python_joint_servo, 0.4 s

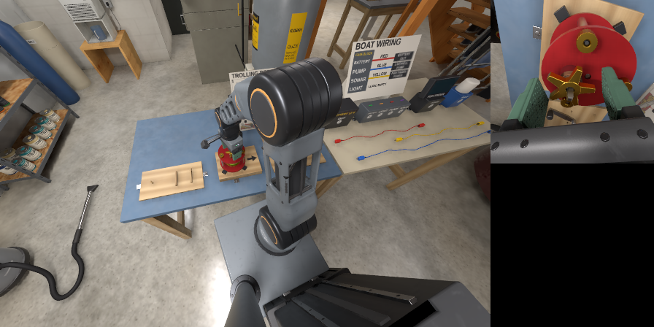R joints -6 12 126 0 43 81, 410 39 974, 0 1 -100, 97 25 0, 66. Torso joints 522. Base. Head -22 58. Camera 4 141 1536, 49 -20 -85, -37 -93 0
arm.servo_j([-0.106, 0.203, 2.195, 0.008, 0.746, 1.415])
arm.gripper.move(0.066)
torso.move(0.522)
base.move(0.000, 0.000, 0.000)
head.move(-0.383, 1.013)

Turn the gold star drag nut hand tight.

arm.servo_j([-0.113, 0.200, 2.202, 0.003, 0.739, 0.528])
